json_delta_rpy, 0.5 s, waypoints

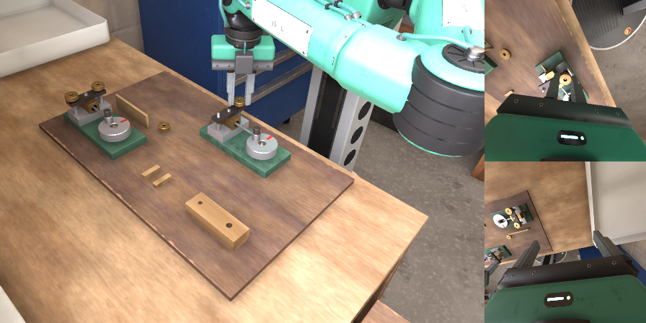R 573 -368 285, 0 0 -100, 0 -100 0, 110. L 388 60 97, 0 -1 -100, -78 62 -1, 22. Camera 849 528 518, -53 -52 -67, -73 68 5

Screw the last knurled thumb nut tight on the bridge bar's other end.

{"right": {"rotation": {"roll": -0.1, "pitch": -0.1, "yaw": 0.0}}, "left": {"position": {"x": -0.5, "y": 0.1, "z": 1.7}, "rotation": {"roll": 0.0, "pitch": 0.1, "yaw": -0.5}, "grip": 0.34}}
